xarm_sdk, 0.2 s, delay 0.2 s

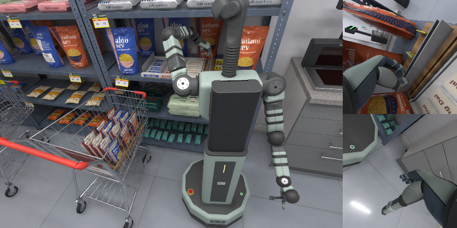R -213 -355 482, -19 -13 -97, 94 -30 -15, 81, tips 13 -10 103, 18 89 104, 3 90 105, -11 90 102. L 587 68 1032, 31 -6 -95, 16 99 -1, 13, tips 13 -26 104, 19 -52 105, 6 -52 106, -8 -34 55. Base. Camera -725 169 1631, 74 11 -67, 8 -99 -8
right.set_servo_cartesian([-213.1, -355.2, 481.6, -171.5, 10.2, 73.9])
right.set_gripper_position(850)
right.move_thumb(12.5, -10.4, 103.3)
right.move_index(17.7, 89.0, 104.3)
right.move_middle(3.3, 89.6, 105.3)
right.move_ring(-10.5, 89.9, 102.2)
left.set_servo_cartesian([586.6, 68.4, 1032.3, -179.5, 18.2, 170.9])
left.set_gripper_position(141)
left.move_thumb(12.7, -26.4, 104.3)
left.move_index(19.5, -52.4, 105.1)
left.move_middle(5.6, -52.4, 105.5)
left.move_ring(-8.3, -33.6, 55.2)
base.move(0.0, 0.0, 0.0)

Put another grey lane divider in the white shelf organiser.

right.set_servo_cartesian([-213.2, -355.2, 481.5, -171.5, 10.3, 73.9])
left.set_servo_cartesian([569.3, 23.1, 1020.3, -180.3, 13.9, 170.6])
left.move_thumb(13.0, -26.2, 104.3)
left.move_index(19.5, -52.5, 105.1)
left.move_middle(5.5, -52.5, 105.5)
left.move_ring(-8.3, -33.6, 54.9)
